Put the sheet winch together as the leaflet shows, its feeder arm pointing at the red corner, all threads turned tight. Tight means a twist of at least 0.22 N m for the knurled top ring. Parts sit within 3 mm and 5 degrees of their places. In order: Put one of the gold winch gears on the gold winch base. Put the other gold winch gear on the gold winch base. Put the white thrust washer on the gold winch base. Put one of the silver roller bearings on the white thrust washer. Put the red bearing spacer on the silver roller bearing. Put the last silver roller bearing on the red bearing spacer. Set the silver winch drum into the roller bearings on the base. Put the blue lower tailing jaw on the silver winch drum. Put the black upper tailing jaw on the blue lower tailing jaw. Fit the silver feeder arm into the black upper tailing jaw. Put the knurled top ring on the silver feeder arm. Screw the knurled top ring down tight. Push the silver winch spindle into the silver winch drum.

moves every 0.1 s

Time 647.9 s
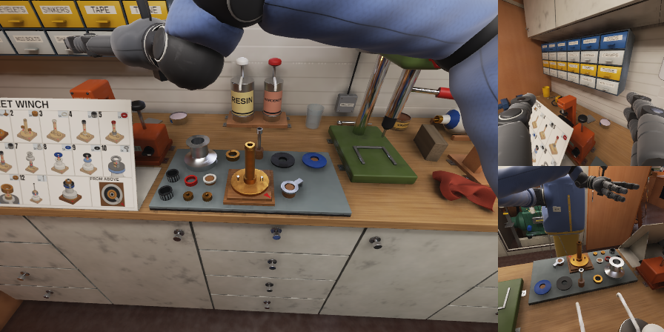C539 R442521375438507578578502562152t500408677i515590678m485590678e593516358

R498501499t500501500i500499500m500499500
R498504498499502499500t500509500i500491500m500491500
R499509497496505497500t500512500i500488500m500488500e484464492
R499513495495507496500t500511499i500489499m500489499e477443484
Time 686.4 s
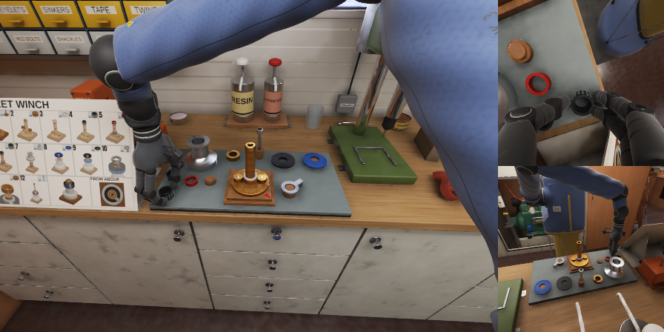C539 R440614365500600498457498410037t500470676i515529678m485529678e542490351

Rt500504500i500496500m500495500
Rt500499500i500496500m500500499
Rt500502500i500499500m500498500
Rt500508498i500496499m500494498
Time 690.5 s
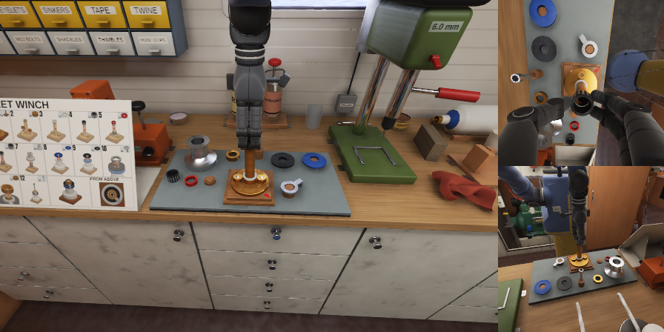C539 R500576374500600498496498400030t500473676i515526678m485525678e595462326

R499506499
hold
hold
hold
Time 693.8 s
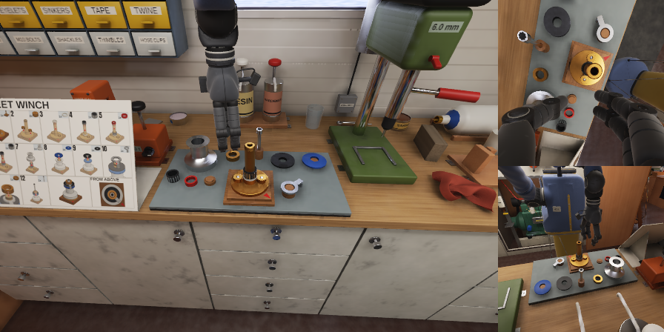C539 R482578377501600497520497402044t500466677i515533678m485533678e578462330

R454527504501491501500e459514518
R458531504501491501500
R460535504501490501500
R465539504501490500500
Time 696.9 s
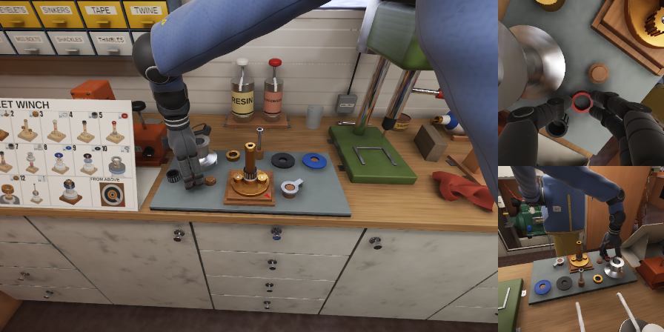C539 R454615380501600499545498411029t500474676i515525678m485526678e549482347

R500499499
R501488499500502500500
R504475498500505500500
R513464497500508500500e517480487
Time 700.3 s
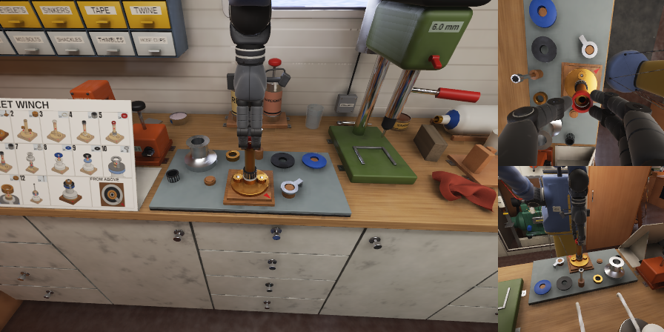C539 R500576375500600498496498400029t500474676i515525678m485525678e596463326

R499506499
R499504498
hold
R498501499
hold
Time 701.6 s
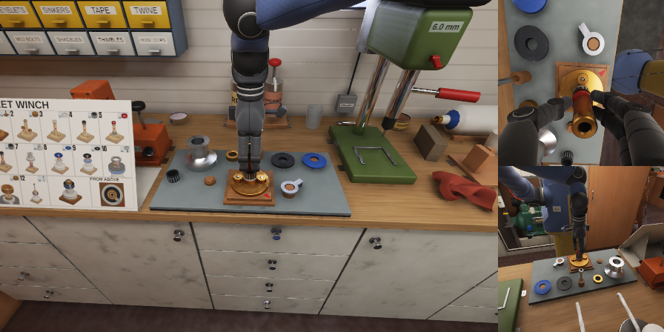C539 R500594374500600497497497400029t500474676i515525678m485525678e595473334

R499504499
hold
hold
R499500500t500510497i500492498m500491497
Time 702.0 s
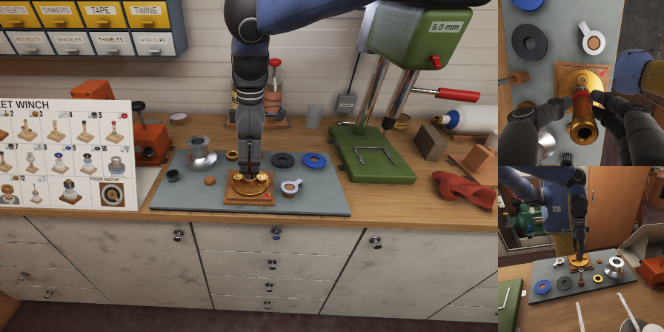C539 R500596374500600498497498400029t500474676i515525678m485525678e596473335

R499499500t500503499i500497499m500497499
R499499499t500499500i500501500m500501500
Rt500498500i500502500m500502500
Rt500497500i500503500m500503500
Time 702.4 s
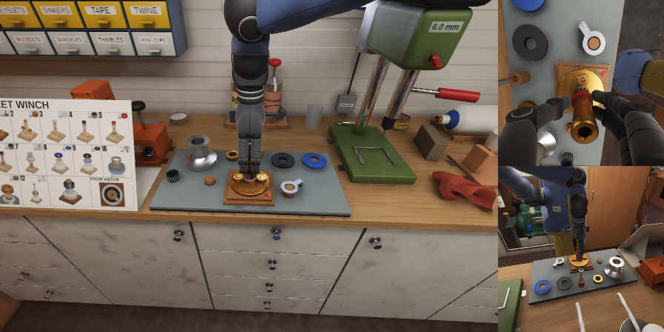C539 R500595374500600498496498400033t500471676i515527678m485527678e596473335

Rt500496500i500504500m500504500
R499498499t500494500i500506500m500507500
R499487499m500505500
R499474499
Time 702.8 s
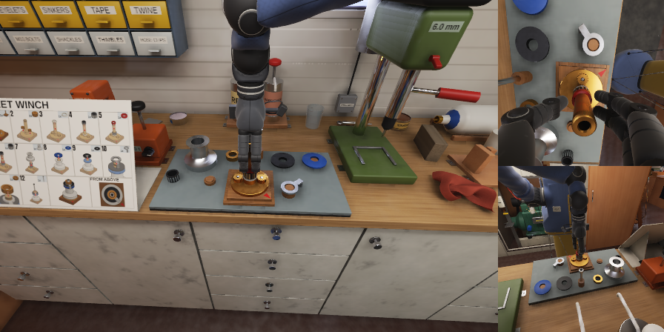C539 R500591374500600498496498400045t500465676i515533678m485533678e596472333

R498462499e500480483
R496458499e497477481
R489467500e489483489
R479481502e480491499
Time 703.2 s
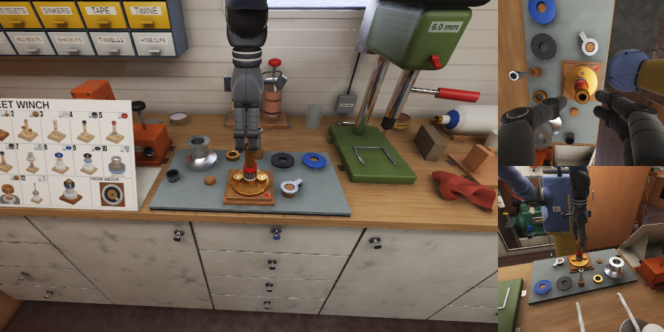C539 R497575375500600498496498400046t500465676i515533678m485534678e594463327

R464496505e468498509
R452507507e458504516
R448515508e454509519
R448519507e455513519
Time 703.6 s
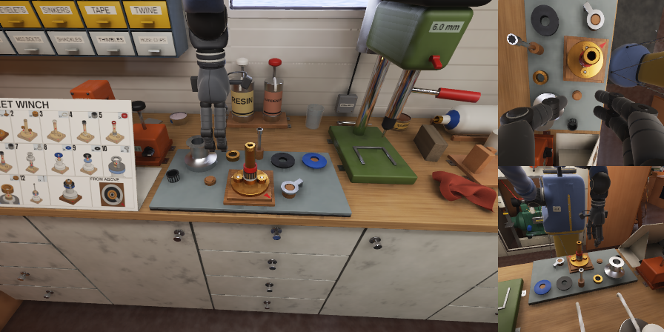C539 R477579378501600497496497400046t500465676i515533678m485534678e577464333

R450522506e456516519
R451524507501501501500e456517517
R451526507
R452529506
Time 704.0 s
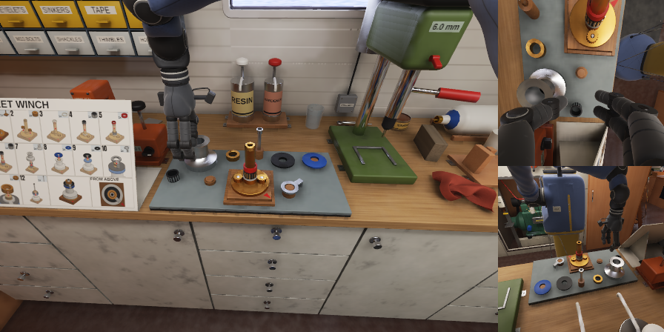C539 R456589381501600497496497400046t500465676i515533678m485534678e556472340

R455532506
R460533506
R472531504
R483526502
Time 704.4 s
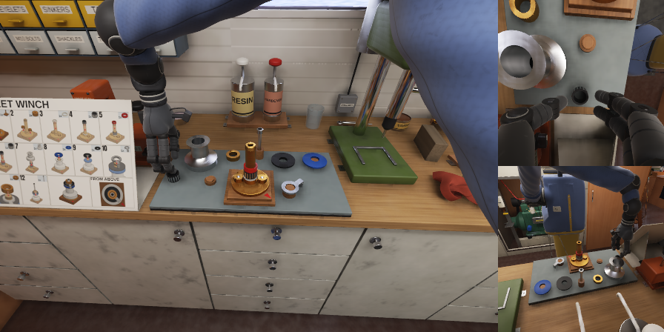C539 R441602383501600497496497400046t500465676i515533678m485534678e540482346

R493515500
hold
hold
hold
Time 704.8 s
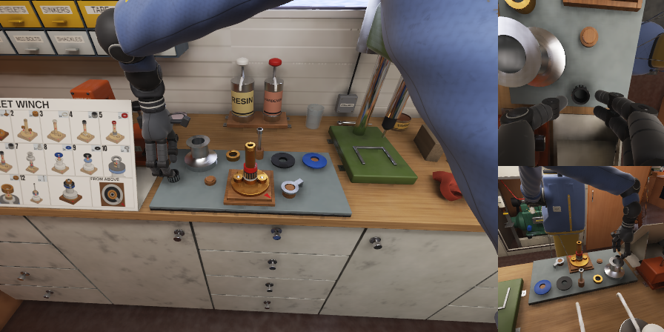C539 R439605384500600498496498400046t500465676i515533678m485534678e538484347

hold
hold
R501501499
hold
hold
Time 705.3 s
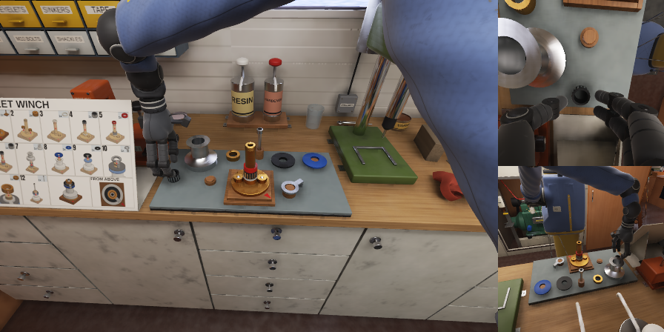C539 R440605384500600498496498400046t500465676i515533678m485534678e538485347

hold
R500510500e497503502
R501520501t500503500i500496500m500496500
R501523500t500504500i500495500m500495500
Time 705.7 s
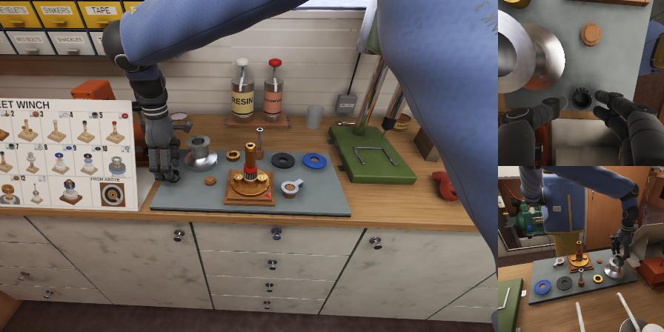C539 R440611384500600498496498400043t500466676i515532678m485532678e538487348

R501519499m500495500
R500511499t500504500i500495500m500495500
Rt500504500i500495500m500495500
Ri500495500m500495500
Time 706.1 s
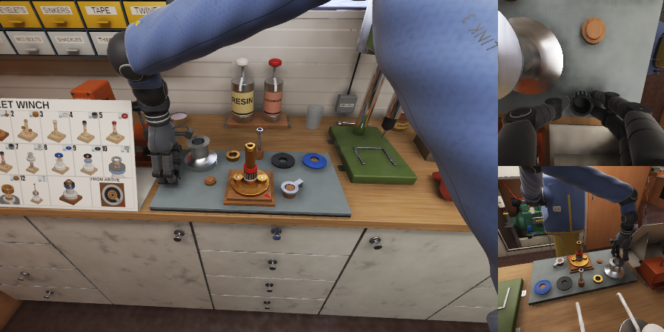C539 R440615384500600498496498400034t500470676i515526678m485527678e538490350

Rt500499500i500495500m500499500
Rt500504499i500497499m500496499
Rt500510497i500494497m500492497
Rt500515495i500491496m500489496
Rt500515496
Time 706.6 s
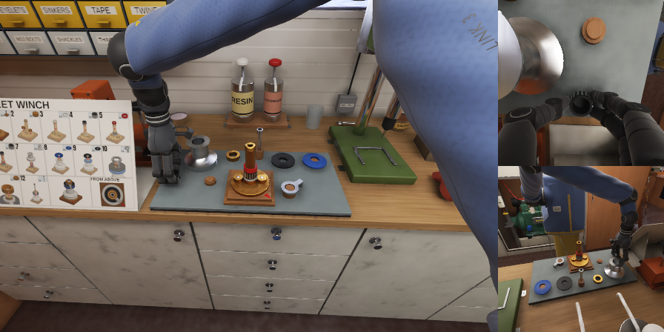C539 R440615384500600498496498400031t500471676i515524677m485525678e538490350

R500499498i500492498
R503489498
R509477498i500491498m500489497
R520468496
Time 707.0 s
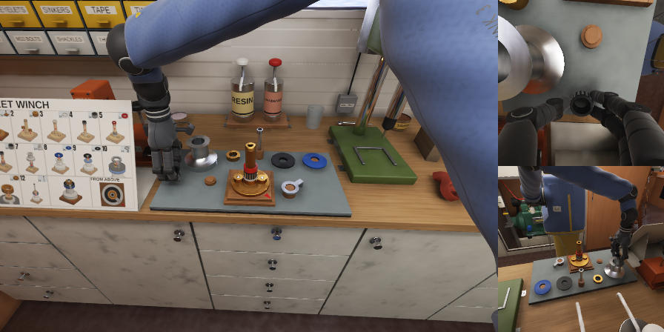C539 R442610384500600498496498400031t500472676i515524677m485525678e540487348

R529465494e528474487
R535465492
R538466492
R540468493
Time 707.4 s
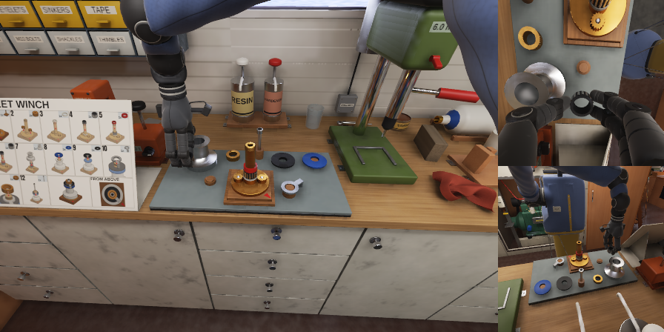C539 R457594381499600499496499400031t500472676i515524678m485526678e556475343

R541470492
R542471492e537479481
R543472492
R543474491
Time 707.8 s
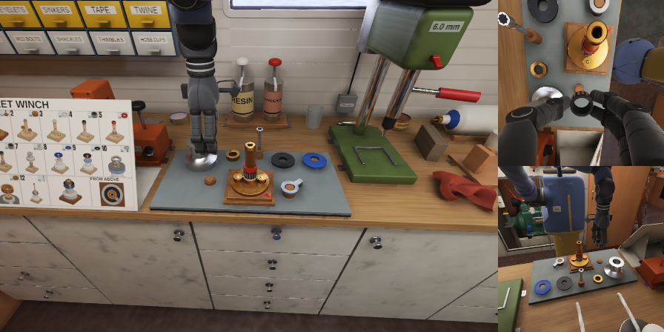C539 R473582379499600499496499400031t500472676i515524678m485526678e574466335

R544476491
R544480492
R541486492499499499500e532489480
R531497493
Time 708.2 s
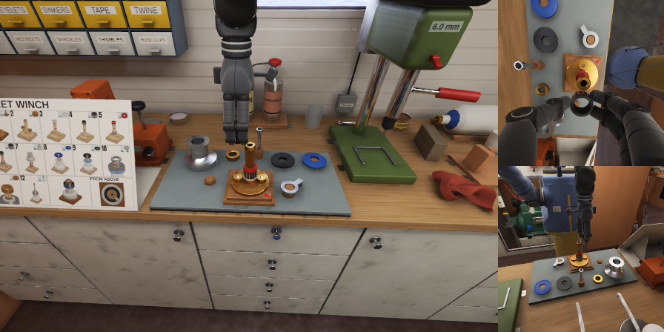C539 R495572375499600498496498400031t500472676i515524678m485526678e592461326

R519506496
R508508499
hold
R499502498
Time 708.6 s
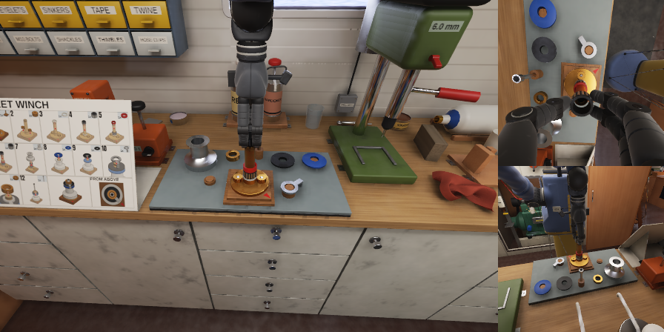C539 R500574374499600498496498400031t500472676i515524678m485526678e596462325

R499501498
hold
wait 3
R498500499
hold
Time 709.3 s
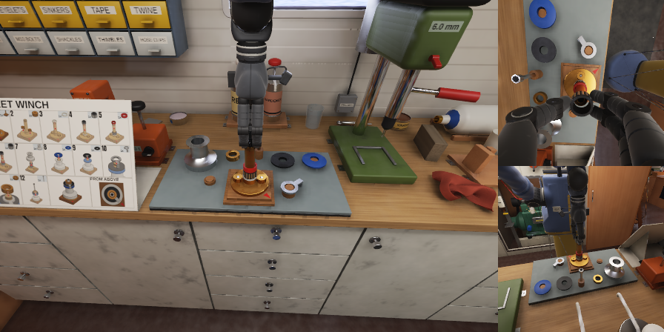C539 R501574374500600498496498400031t500472676i515524678m485526678e596462325

R498500499
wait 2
R499501499
R499502500
R498503500
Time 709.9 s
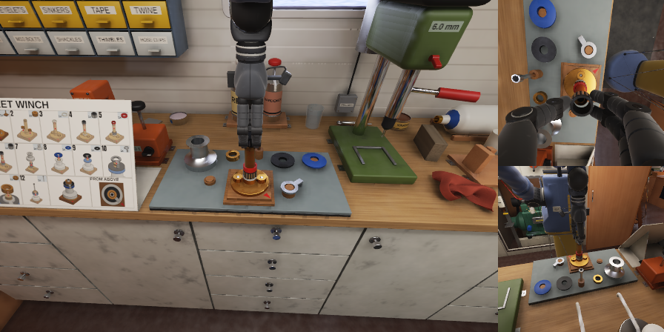C539 R500574374500600498496498400031t500472676i515524678m485526678e596462325

R498503500
R499504499
R499504499
R499504499
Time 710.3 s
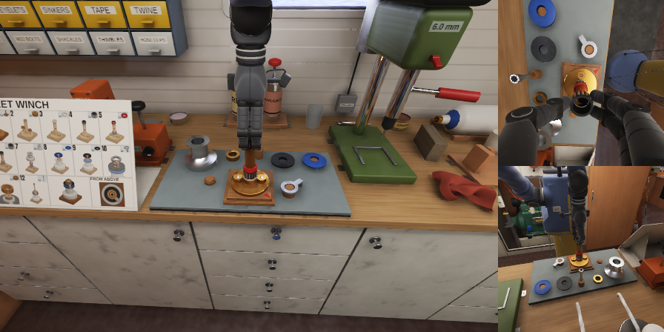C539 R500576374500600498496498400031t500472676i515524678m485526678e596463326

R499504499
R499504499
hold
hold
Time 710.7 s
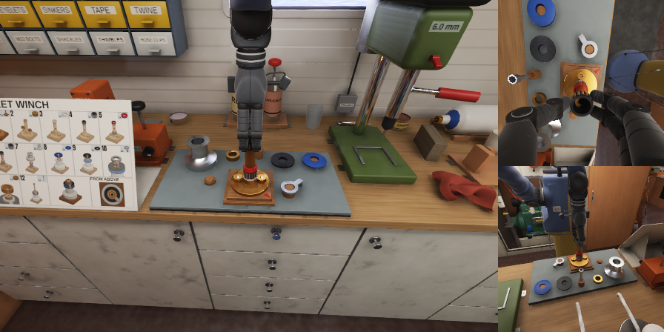C539 R500577374500600498496498400031t500472676i515524678m485526678e596464326

hold
R499510499
R499521499
R499527500
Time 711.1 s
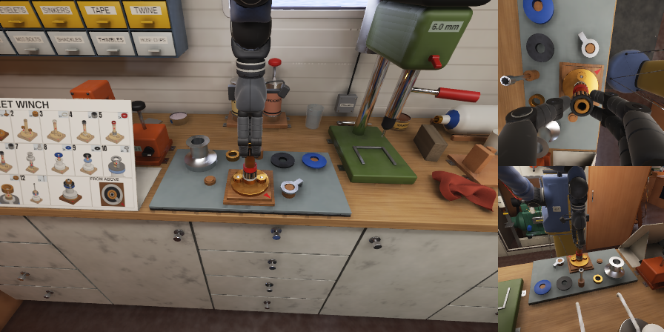C539 R500583374500600498497498400031t500472676i515524678m485526678e596466329

R498528499e499512511
R499525499
R499518499
R499510499
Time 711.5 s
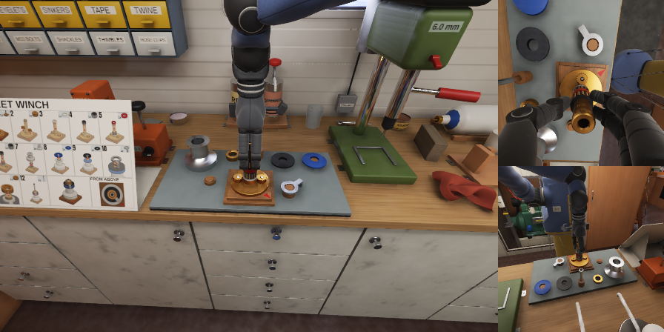C539 R500593374500600497497497400031t500472676i515525678m485526678e596471333

hold
hold
hold
R499500499t500510497i500493498m500491498
R499499499t500503499i500497499m500497499
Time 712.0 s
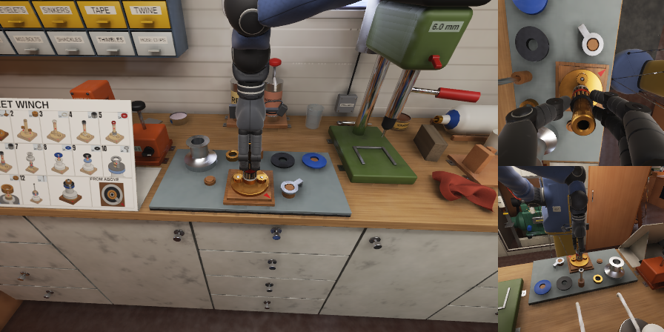C539 R500593374500600498496498400031t500472676i515525678m485526678e596471333

Rt500499500i500501500m500501500
Rt500498500i500502500m500502500
Rt500497500i500503500m500503500
Rt500496500i500504500m500504500
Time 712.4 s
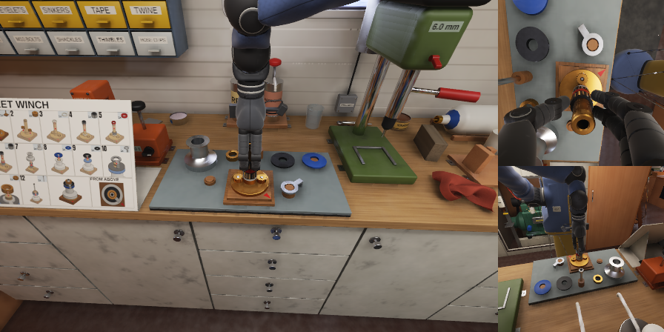C539 R500592374500600498496498400036t500469676i515527678m485528678e596471333

R499498499t500488500i500513500m500513500
R499487499t500481500i500521500m500520500
R498475499i500519500m500518500
R498465499500498499500t500490500e493479485
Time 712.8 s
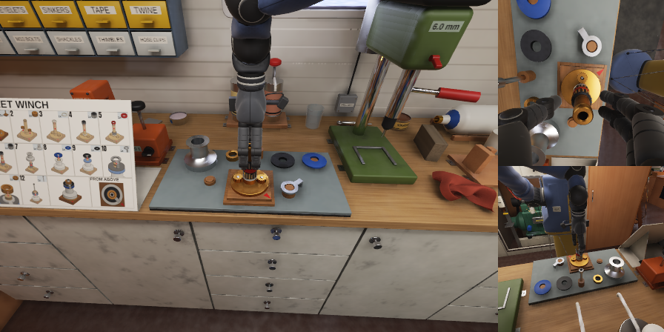C539 R500586374500600498496498400071t500452676i515545678m485546678e596468331

R496463499500495496500e483473483
R486471501501486491500i500502500e457471486
R476484504502478487500e432471489
R468494506503474484500e419474490
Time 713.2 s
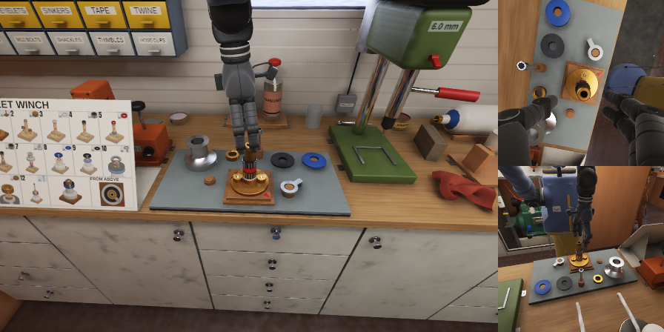C539 R495573375511599500517499401079t500448676i515550678m485550678e579456324

R466501507505472484500e418479488
R466508507507471484500e423485486
R467511507509471485500e429490484
R467513507511471486500e439493483
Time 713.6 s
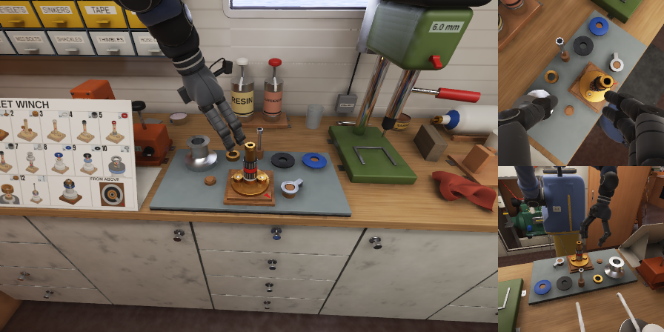C539 R482575379530594519557498418079t500448676i515550678m485550678e546449318

R469515508513470488500e448495484
R471517509514470489500e464502494
R473519510515470491500e483514512
R476521512516470493500e495520521
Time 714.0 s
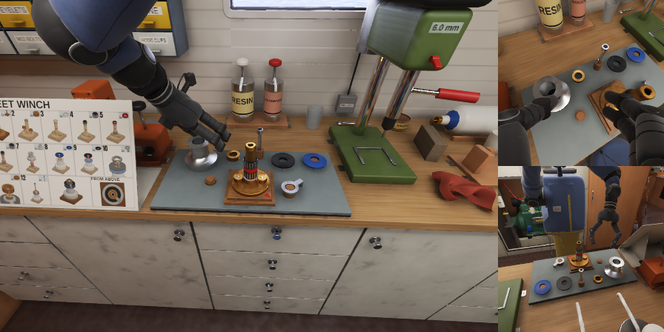C539 R469582385530581550587498450079t500448676i515550678m485550678e529451317

R478522514517470495500e496515516
R481523514517470496500
R485523514517471498500
R491521513514475500500e517518523
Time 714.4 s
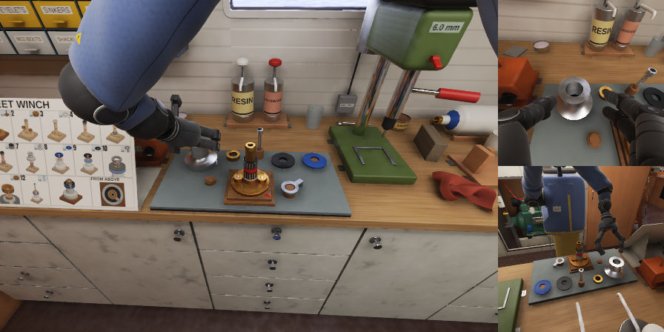C539 R460591393507564576600498492079t500448676i515550678m485550678e526456322

R496517511511481502500e529524532
R500511506506489502500e524518523
Re512508510
R499501497501499501500
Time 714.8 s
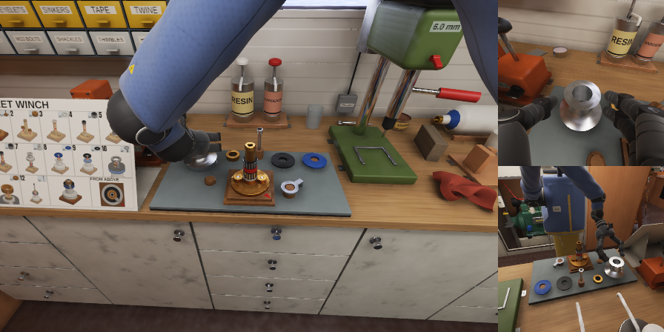C539 R458596396492557582599499510079t500448676i515550678m485550678e534463330

hold
R499502500
R500507504
R500512507
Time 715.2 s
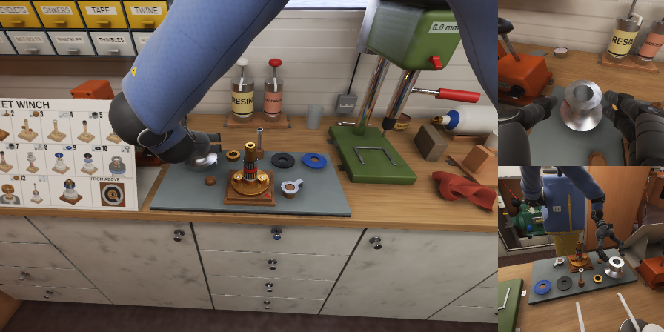C539 R458597397491556582599500510079t500448676i515550678m485550678e534464331

R499515510e507520518
R499515511t500504500i500497500m500497500e515528525
R500514510t500505500i500495500m500495500e512524520
R500511508t500505500e505514511
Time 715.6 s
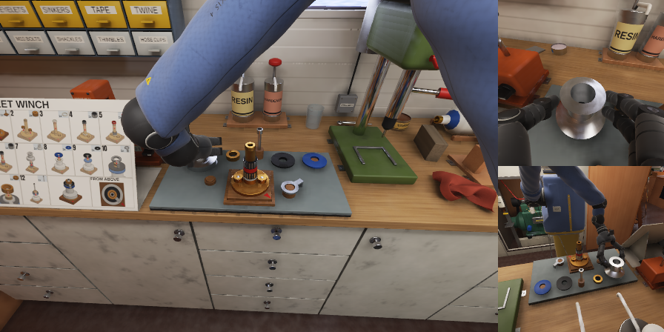C539 R458603402492556582599500510074t500451676i515548678m485548678e537473339

R499506504t500505500i500495500m500495500e501507505
Rt500505500i500495500m500495500e501503502
Rt500505500i500495500m500495500
Rt500505500i500495500m500495500
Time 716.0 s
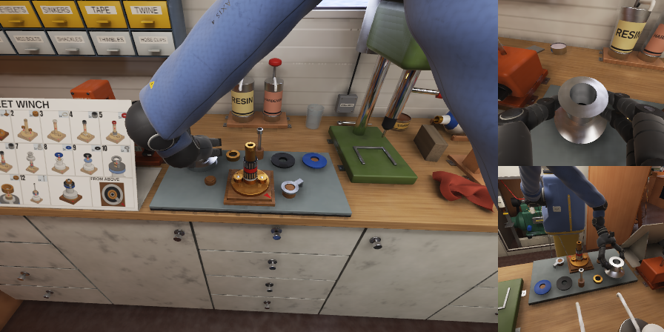C539 R458604403491556582599500510063t500457676i515542678m485542678e537475341

Rt500505500i500495500m500495500
Rt500505500i500495500m500495500
Rt500505500i500495500m500494500
Rt500505500i500501500m500500499
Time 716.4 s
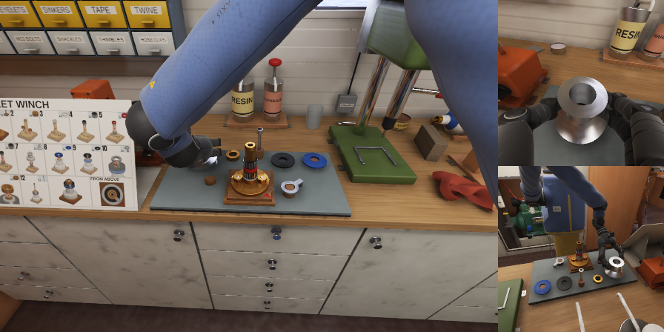C539 R458604403491556582599500510053t500462677i515538678m485538679e537475341

Rt500506499i500495499m500494499
Rt500514496i500488497m500488497
Rt500521494i500481496m500481496
hold
Rt500521494i500482496m500481496
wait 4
R500500498
hold
hold
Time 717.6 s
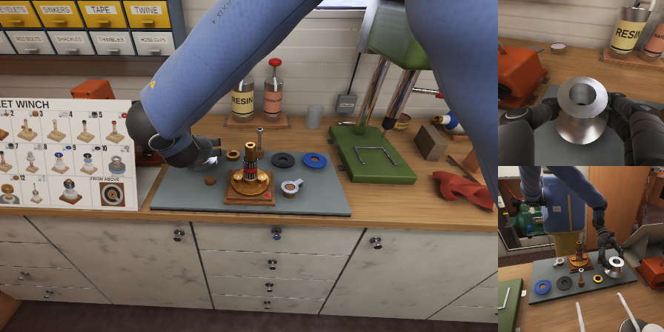C539 R458604403491556582599500510050t500464676i515537678m485537678e537475341

R500487498500501500500
R502473497500503500500
R507461493501505500500
R512455488500506500500
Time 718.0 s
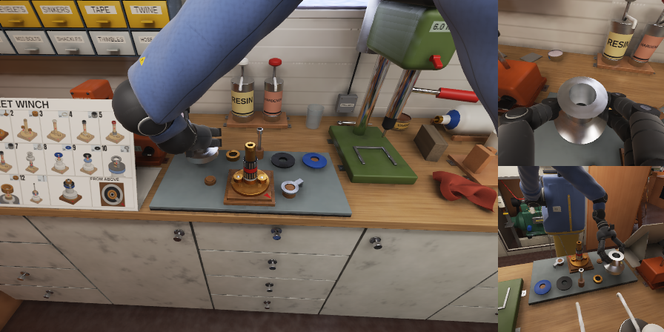C539 R461592401496556583600500505050t500464676i515537678m485537678e540468336

R518454484500507500500e513468474
R524457481500507500500e514468472
R527461478500507499500
R530464477500507499500
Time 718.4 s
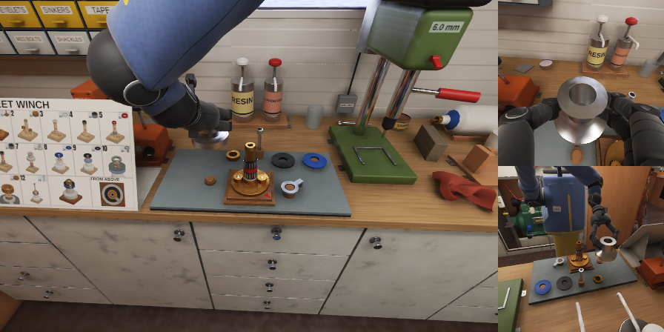C539 R472574393504556582600500495050t500464676i515537678m485537678e547454324

R533469475501508500500
R535472473501508500500e519476473
R536476472500507499500e520478473
R537481471500507499500e518478472
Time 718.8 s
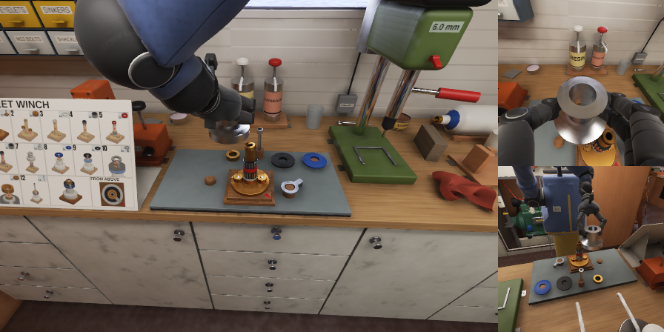C539 R486563383511556582599500486050t500464676i515537678m485537678e556444313

R536490473500507500500e506474464
R530499476500506500500e492472457
R519510484499505499500e479481467
R509521492499504499500e476496491
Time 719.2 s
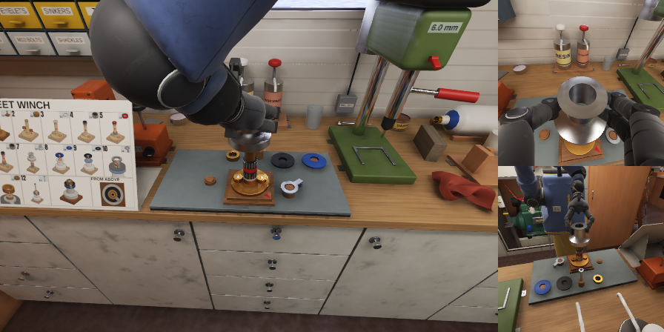C539 R499564373519556581597500477050t500464676i515537678m485537678e553434298

R502527498e478507510
R500528499e481511515
R499526498e483512515
R499522497e485511514
